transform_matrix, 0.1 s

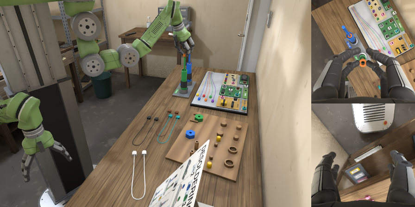R 272 -145 842, 0 0 -100, 9 100 0, 126, tips 18 -74 147, 18 74 147, -18 74 147, -18 -74 147. L 232 695 1063, 5 43 -90, 100 -9 2, 11, tips 18 14 147, 18 -14 147, -18 -15 147, -18 15 147. Base. Camera 959 -232 1427, -63 58 -51, 69 72 -3
right matrix: -0.996 0.086 -0.001 0.272 0.086 0.996 0.001 -0.145 0.001 0.001 -1.000 0.842; gripper: 0.126; thumb: 0.018 -0.074 0.147; index: 0.018 0.074 0.147; middle: -0.018 0.074 0.147; ring: -0.018 -0.074 0.147
left matrix: 0.076 0.996 0.053 0.232 0.898 -0.091 0.430 0.695 0.433 0.015 -0.901 1.063; gripper: 0.011; thumb: 0.018 0.014 0.147; index: 0.018 -0.014 0.147; middle: -0.018 -0.015 0.147; ring: -0.018 0.015 0.147
base: 0.000 0.000 0.000

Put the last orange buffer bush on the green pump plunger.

left matrix: 0.076 0.996 0.054 0.232 0.898 -0.091 0.430 0.695 0.433 0.016 -0.901 1.059; index: 0.018 -0.013 0.147; middle: -0.018 0.007 0.137; ring: -0.018 -0.007 0.137
